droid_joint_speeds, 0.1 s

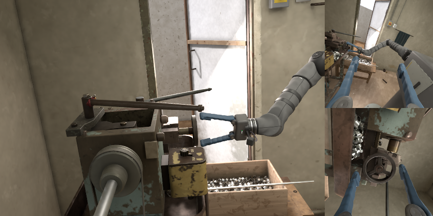R joints 92 63 -126 105 -30 -56 -140, 695 -348 1019, 99 14 1, -6 38 92, 124. L joints 40 26 13 135 -101 109 -28, 335 119 1271, 4 -98 -18, -98 -7 18, 124. Camera 616 769 1450, 19 -94 -28, -98 -17 -9

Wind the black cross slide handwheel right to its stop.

[-0.17, 0.45, 0.10, 0.48, -0.15, -0.06, -0.19, 0.00, 0.00, 0.00, 0.00, 0.00, 0.00, 0.00, 0.00, 0.00]
